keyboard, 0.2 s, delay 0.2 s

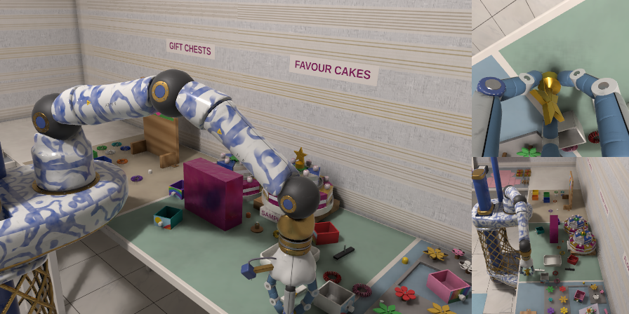R 116 575 647, 0 100 0, 20 0 98, 21, tips 0 -20 146, 16 9 146, -15 9 145. Base. Camera 1391, 1 36 93, 100 -2 0

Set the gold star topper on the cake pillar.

> a8 r21 w47 e2 l1 x15
